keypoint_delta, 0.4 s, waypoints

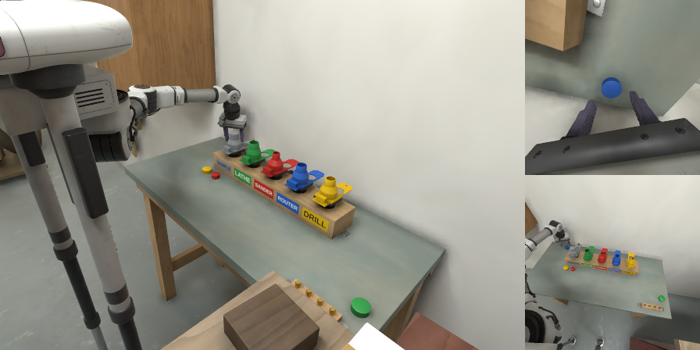R -109 583 1352, 5 98 20, -97 0 24, 60. Base. Camera 640, 2 49 87, 100 -3 0

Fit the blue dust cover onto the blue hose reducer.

R500541499500500501500500502 B500500500
